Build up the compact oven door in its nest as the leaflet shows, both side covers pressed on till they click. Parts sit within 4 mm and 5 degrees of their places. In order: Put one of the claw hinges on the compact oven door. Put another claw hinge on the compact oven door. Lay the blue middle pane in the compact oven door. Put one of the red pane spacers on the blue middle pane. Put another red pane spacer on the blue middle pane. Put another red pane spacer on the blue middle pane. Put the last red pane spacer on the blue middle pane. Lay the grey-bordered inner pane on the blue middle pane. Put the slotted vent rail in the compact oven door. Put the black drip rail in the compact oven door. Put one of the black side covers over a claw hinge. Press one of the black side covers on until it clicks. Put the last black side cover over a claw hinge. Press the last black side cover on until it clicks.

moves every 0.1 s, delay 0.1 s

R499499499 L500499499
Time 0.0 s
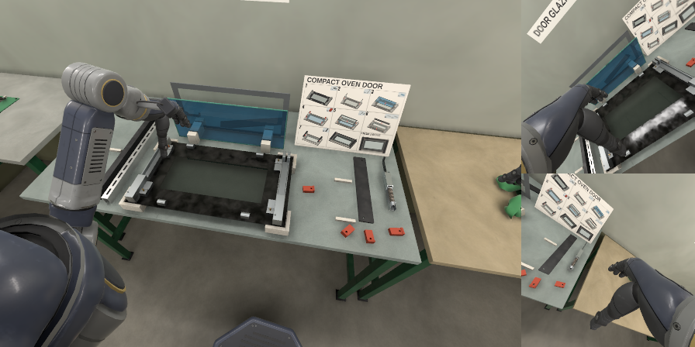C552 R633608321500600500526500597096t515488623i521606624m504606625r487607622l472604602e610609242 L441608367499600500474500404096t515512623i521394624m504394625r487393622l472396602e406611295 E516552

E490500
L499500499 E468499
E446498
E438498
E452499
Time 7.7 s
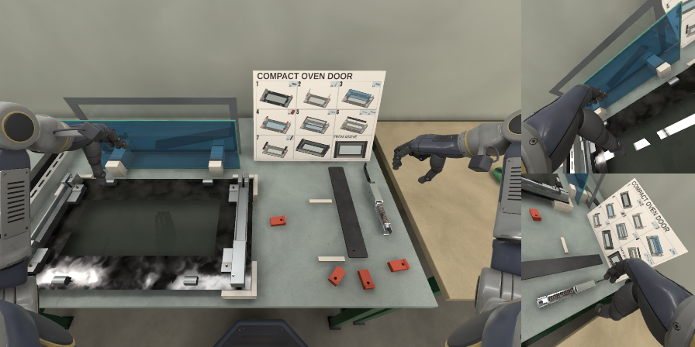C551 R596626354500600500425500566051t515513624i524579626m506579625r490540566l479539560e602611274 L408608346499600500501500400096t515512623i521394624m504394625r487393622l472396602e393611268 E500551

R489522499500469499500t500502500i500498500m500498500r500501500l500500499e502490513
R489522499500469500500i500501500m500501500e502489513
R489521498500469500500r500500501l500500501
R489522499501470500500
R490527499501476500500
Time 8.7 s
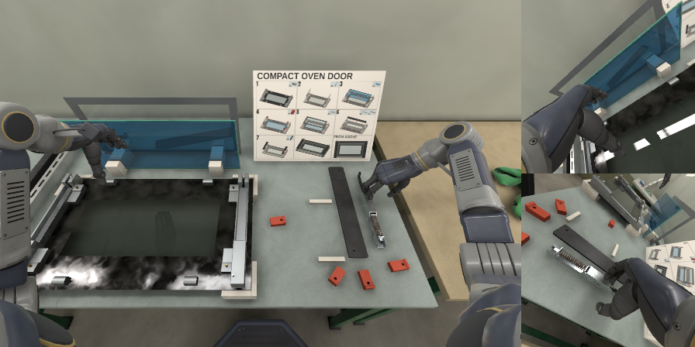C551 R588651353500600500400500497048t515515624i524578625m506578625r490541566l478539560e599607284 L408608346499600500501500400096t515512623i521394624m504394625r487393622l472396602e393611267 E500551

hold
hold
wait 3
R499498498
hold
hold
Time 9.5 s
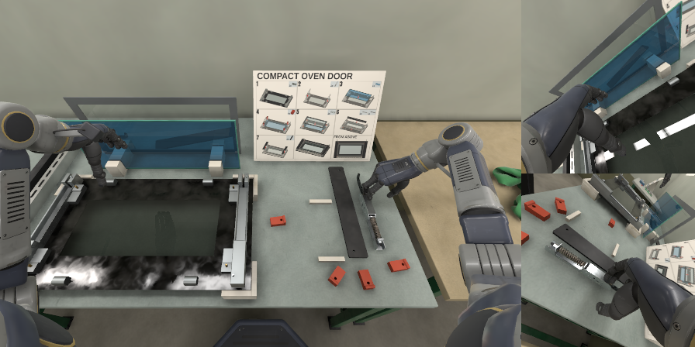C551 R588651353500600500400500498048t515515624i524578625m506578625r490541566l478539560e599607284 L408608346499600500501500400096t515512623i521394624m504394625r487393622l472396602e393611268 E500551

R500500499
hold
R500496499
R500487499
R499477498
R498467496
R492471489e506498494
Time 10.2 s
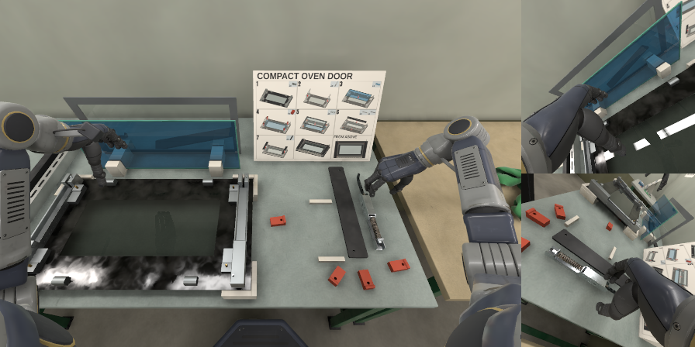C551 R588644353500600500400500498048t515515624i524578625m506578625r490541566l478539560e600606284 L408608346499600500501500400096t515512623i521394624m504394625r487393622l472396602e393611267 E500551

R482490475e507509477
R478512469e507514468
R483525477e501513475
R491528488e496512486
R497523496e495508494
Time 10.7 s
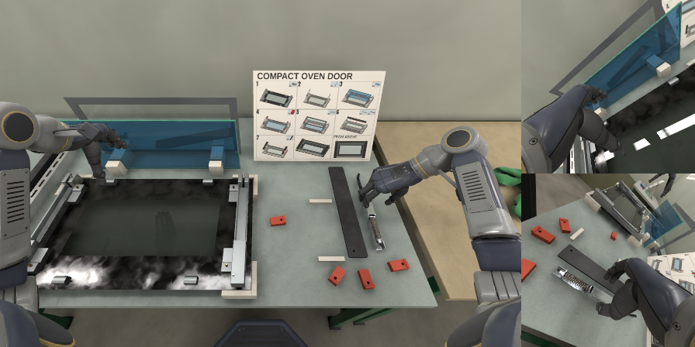C551 R580647342500600500400500498048t515515624i524578625m506578625r490541566l478539560e602612273 L408608346499600500501500400096t515512623i521394624m504394625r487393622l472396602e393611268 E500551

R500514499500501500500
R500506499
hold
hold
hold
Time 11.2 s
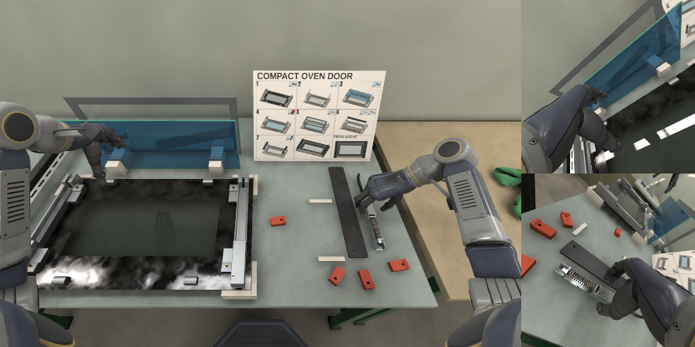C551 R580651342500600500400500499048t515515624i524578625m506578625r490541566l478539560e601613271 L408608346499600500501500400096t515512623i521394624m504394625r487393622l472396602e393611268 E500551

R499504499t500506500i500495500m500495500
R499509499
R499510499i500495500m500495500
R500508499t500504500i500495500m500495500
R500505499t500504500i500495500m500495500
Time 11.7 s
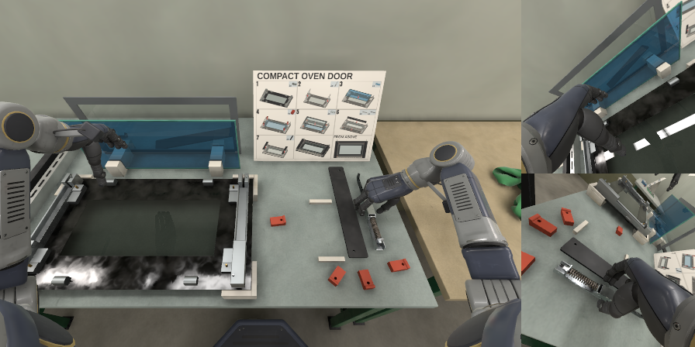C551 R579655341500600500400500499036t515521624i524572625m506572625r490541566l478539560e600614271 L408608346500600500501500400096t515512623i521394624m504394625r487393622l472396602e393611268 E500551

Rt500504500i500495500m500495500
Rt500504500i500495500m500495500
Rt500505500i500495500m500495500
Rt500505500i500495500m500495500
Rt500505500i500495500m500495500
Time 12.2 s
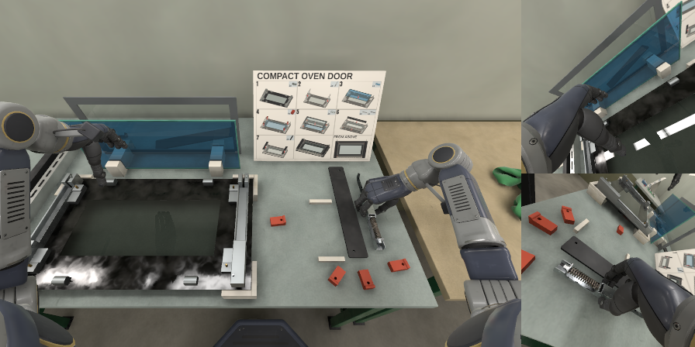C551 R579656341500600500400500499023t515527625i524565626m506565625r490541566l478539560e600614271 L408608346499600500501500400096t515512623i521394624m504394625r487393622l472396602e393611268 E500551

Rt499500500i500495500m500495500
Rt500505499i500497499m500498499
Rt501516495i499493497m500494497r500500498l501500498
Rt503528490i498490496m500490495r500500497
Rt503529488i498487495m499488494l501501497
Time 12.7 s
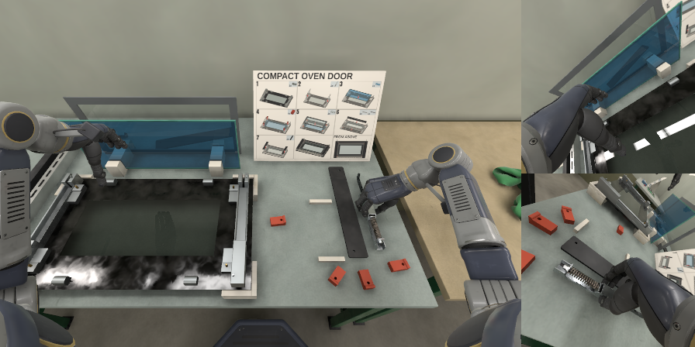C551 R579656341500600500400500499017t515529624i524562625m506562625r490541565l479539559e600614271 L408608346499600500501500400096t515512623i521394624m504394625r487393622l472396602e393611268 E500551

Rt503528489i498486495m499487494r500500497
R500497499r500500497l501500498
R500490499r500500497l500500498
R500481499r500500497l500500498
R498470499
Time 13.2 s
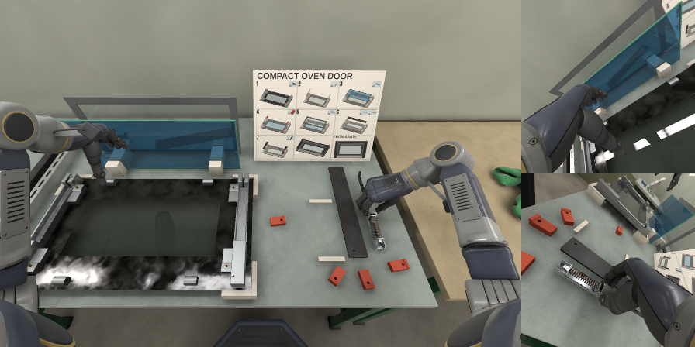C551 R579653342500600500400500499016t515531624i524562625m506562625r490540561l479540555e600614271 L408608346499600500501500400096t515512623i521394624m504394625r487393622l472396602e393611268 E500551

R492463499r500501497l500501498
R476469499e502495507
R459482499e495501507
R450489499r500501498l500501498e489506509
R448492499e487507511
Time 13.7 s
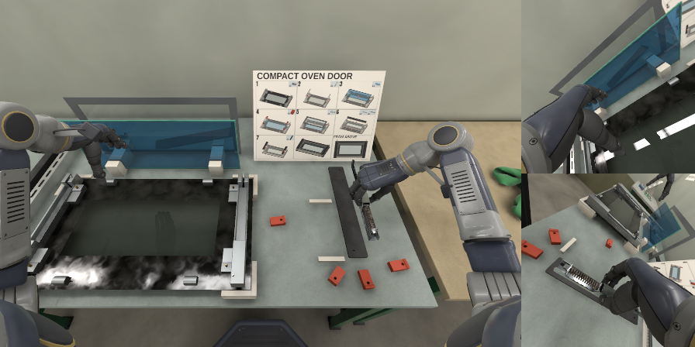C551 R567640341500600500400500498016t515531624i524562625m506562625r490541558l478541553e601612274 L408608346499600500501500400096t515512623i521394624m504394625r487393622l472396602e393611268 E500551

R448493499e488505512
R449492499r499501499
R449492499
R449492499
R449492499
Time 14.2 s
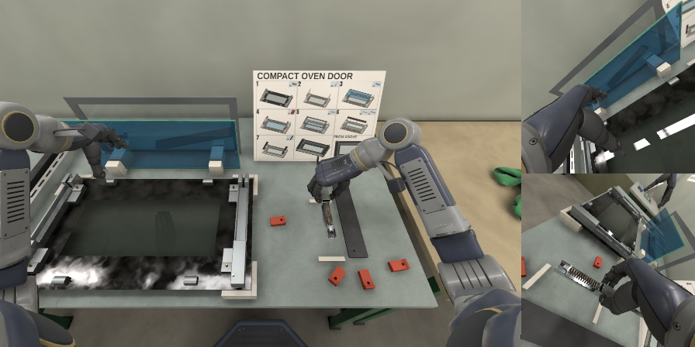C551 R538636341501600500400501499016t515531624i524562625m506562625r490543556l478542551e594615281 L408608346499600500501500400096t515512623i521394624m504394625r487393622l472396602e393611268 E500551

R450492499e486496521
R450492499e485494522
R450492499e482494523
R449492498e479493524
R449492499e477492524
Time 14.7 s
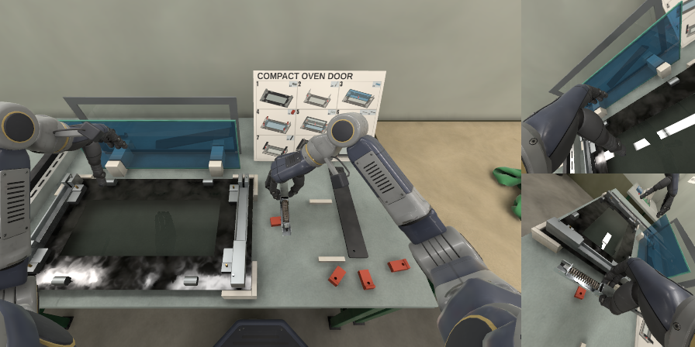C551 R510632341501600500400501499016t515531624i524562625m506562625r490543556l478542551e585613292 L408608346499600500501500400096t515512623i521394624m504394625r487393622l472396602e393611268 E500551

R450492499e474490524
R452494499e474490522
R462503499
R474512499
R488516499
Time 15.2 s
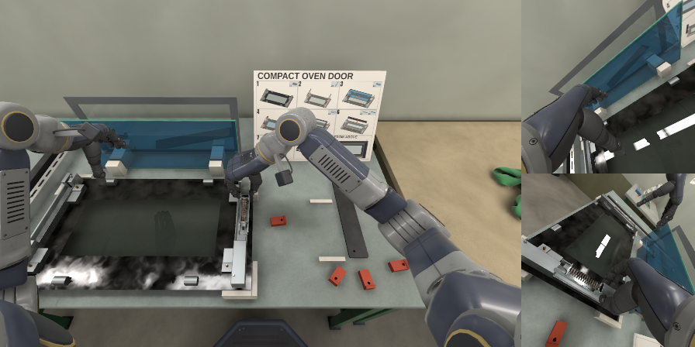C551 R486631341501600500400501498016t515531624i524562625m506562625r490543556l478542551e572608304 L408608346500600500501500400096t515512623i521394624m504394625r487393622l472396602e394611267 E500551

R498515499
R502508499
R502502499
hold
hold
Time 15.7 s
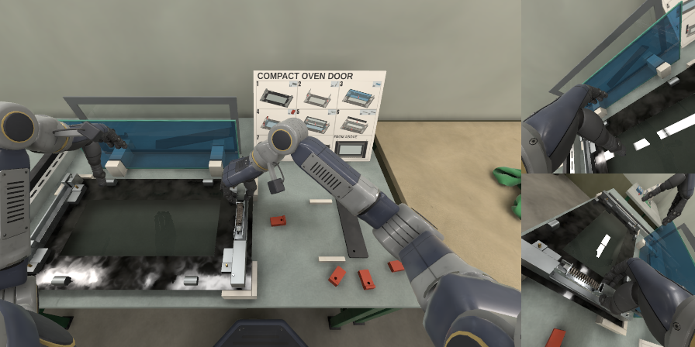C551 R484636341500600500400500499016t515531624i524562625m506562625r490543556l478542551e569610302 L408608346500600500501500400096t515512623i521394624m504394625r487393622l472396602e393611268 E500551

hold
hold
R502499499
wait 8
R502500499
R502502499
R502504499
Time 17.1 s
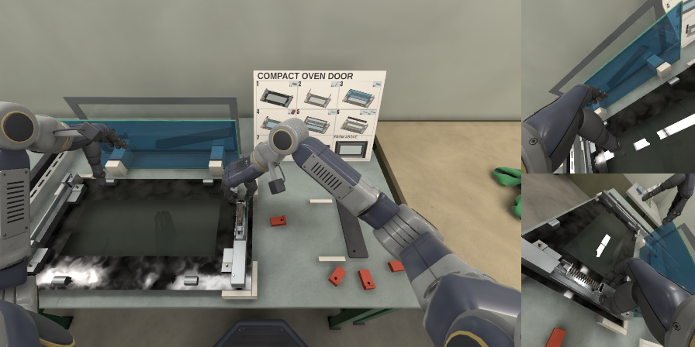C551 R484637341500600500400500499016t515531624i524562625m506562625r490543556l478542551e570611302 L408608346500600500501500400096t515512623i521394624m504394625r487393622l472396602e393611268 E500551

R502504499
R501504499
R501505499
R501505498
R501505498
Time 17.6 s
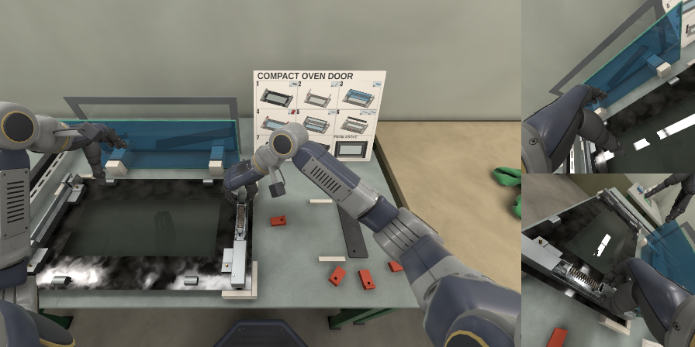C551 R484640341500600500400500499016t515531624i524562625m506562625r490543556l478542551e570612301 L408608346500600500501500400096t515512623i521394624m504394625r487393622l472396602e393611268 E500551

R501505499
R501505499
R501504499
R501504499
R501504499
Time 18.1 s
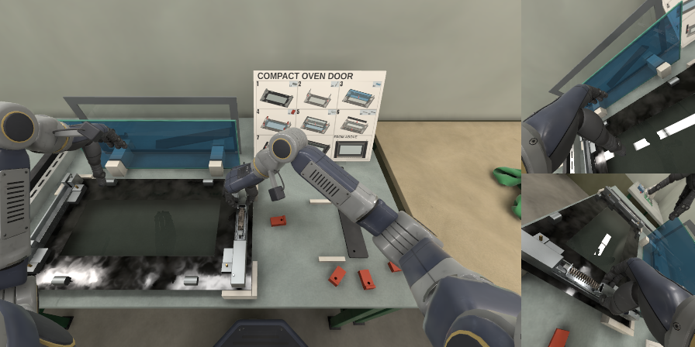C551 R484643340500600500400500499016t515531624i524562625m506562625r490543556l478542551e570613300 L408608346500600500501500400096t515512623i521394624m504394625r487393622l472396602e393611268 E500551

R501505499
R501505499
R501504499
R501499499
hold
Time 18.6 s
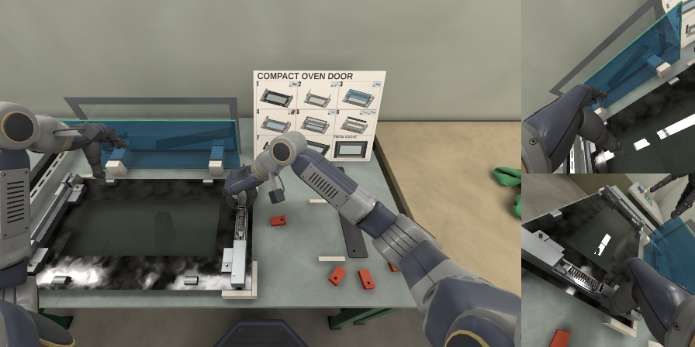C551 R484645341500600500400500499016t515530624i524561625m506562625r490543556l478542551e569614299 L408608346500600500501500400096t515512623i521394624m504394625r487393622l472396602e393611268 E500551

hold
hold
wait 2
Rt502517495i498491497m500491496
R501498499t500503500i500498500m500498500
Rt500499500i500501500m500501500
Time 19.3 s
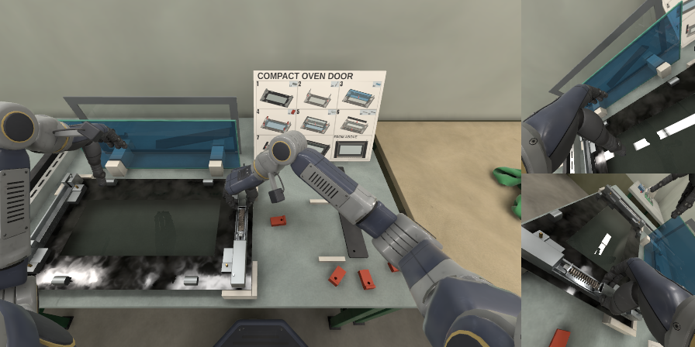C551 R484645340500600500400500499017t515530624i524562625m506562625r490543556l478542551e569614299 L408608346500600500501500400096t515512623i521394624m504394625r487393622l472396602e393611268 E500551

R501497499t500498500i500503500m500503500
R501491499t500498499i500504499m500504499
R501484499t500495500i500506500m500506500r500499501l500499501
R501477499t500494500i500507500m500507500r501497503
R501471499t500496500r500498506l501498505
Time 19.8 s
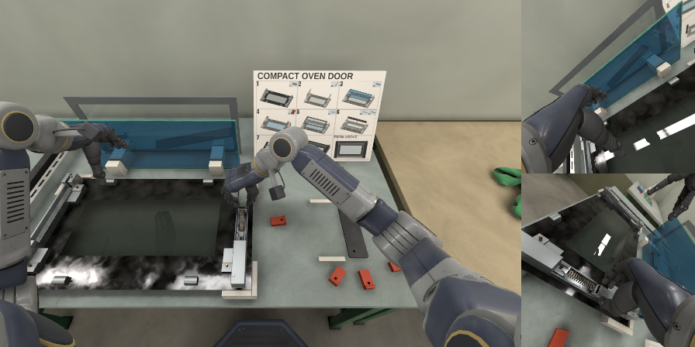C551 R484641341500600500400500499025t515526624i524566625m506566625r490542556l478541551e570613300 L408608346500600500501500400096t515512623i521394624m504394625r487393622l472396602e393611268 E500551

R500469499l501499504
R500471499r500500503l501498504
R501477499r500500502l500500504
R501485499r500500502l500500504
R501492499r500500502l500500502
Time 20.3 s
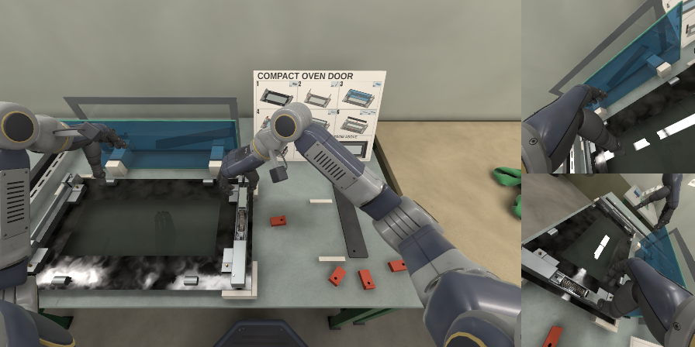C551 R484626341500600500400500499034t515522624i524571625m506571625r490540563l478539558e569606306 L408608346500600500501500400096t515512623i521394624m504394625r487393622l472396602e393611268 E500551

Rr500500502l501500501
Rr500500502
hold
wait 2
B500501500
B501506500
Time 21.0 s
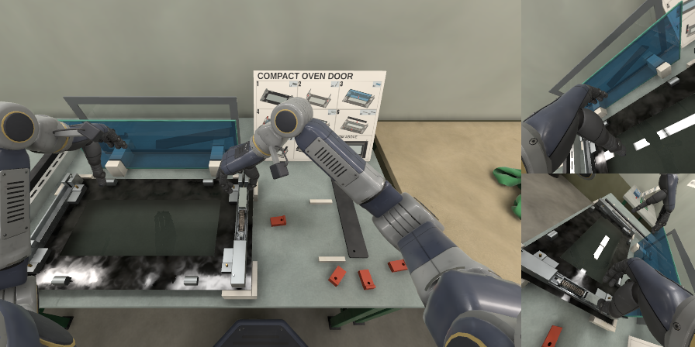C551 R484625341500600500400500499034t515522624i524571625m506571625r490540566l479539559e569606306 L408608346500600500501500400096t515512623i521394624m504394625r487393622l472396602e393611268 E500551

B502512500
B504518500
B505524500
B506531500
B506536500
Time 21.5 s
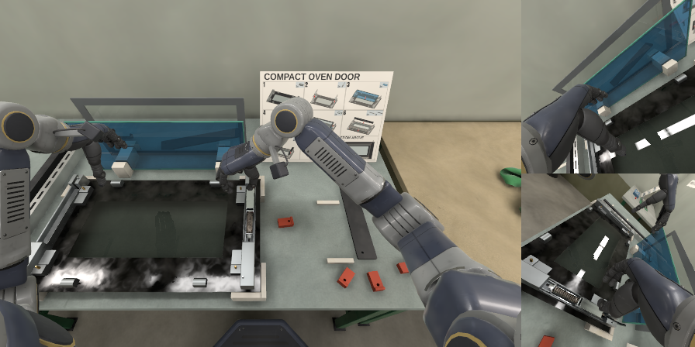C551 R484624341500600500400500499034t515522624i524571625m506571625r490540566l479539559e568606306 L408608346499600500501500400096t515512623i521394624m504394625r487393622l472396602e393611268 E500551

B507541501
B508546501
B510550500
B511554500
B511558500
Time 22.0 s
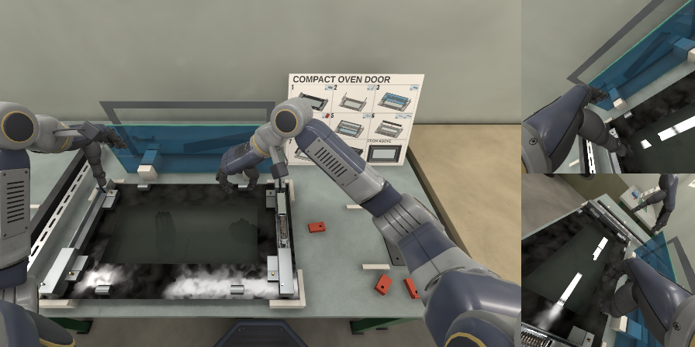C551 R484624341500600500400500499034t515522624i524571625m506571625r490540566l479539559e568606307 L408608346499600500501500400096t515512623i521394624m504394625r487393622l472396602e393611268 E500551

B511561500
B512563501
B512565501
B512567500
B513567500
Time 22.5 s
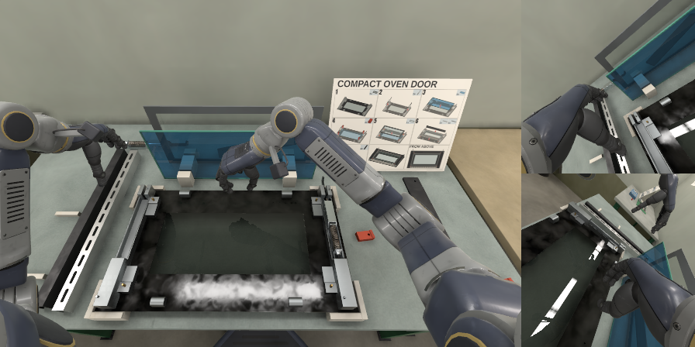C551 R484624341500600500400500499034t515522624i524571625m506571625r490540566l479539559e569606306 L408608346500600500501500400096t515512623i521394624m504394625r487393622l472396602e393611268 E500551

B513568501
B513567501
B512567500
B512565500
B512563500
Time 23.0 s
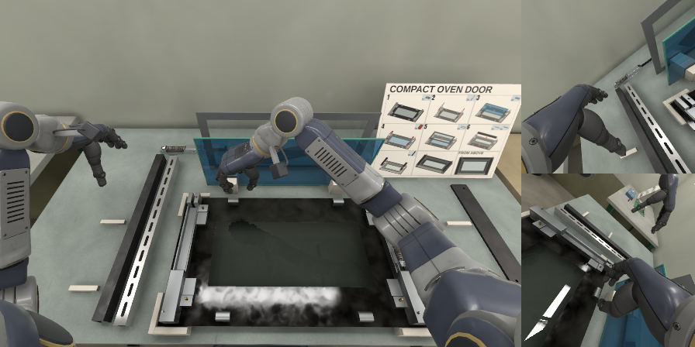C551 R484625341500600500400500499034t515522624i524571625m506571625r490540566l479539559e569606306 L408608346500600500501500400096t515512623i521394624m504394625r487393622l472396602e394611267 E500551

B511560501
B510557501
B510554500
B510550500
B509545500
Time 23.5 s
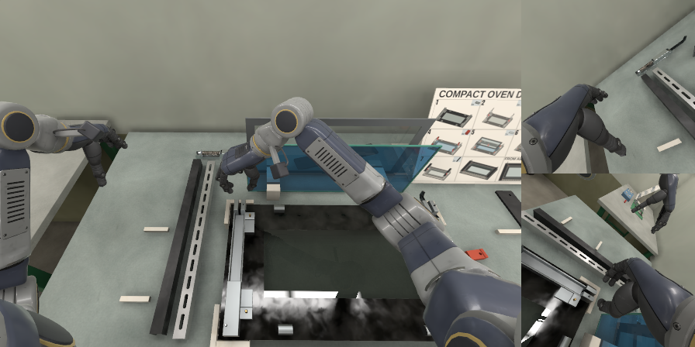C551 R485625341500600500400500499034t515522624i524571625m506571625r490540566l479539559e569606306 L409608346500600500501500400096t515512623i521394624m504394625r487393622l472396602e394611268 E500551

B507540500
B506535500
B505529500
B505523500
B504517500
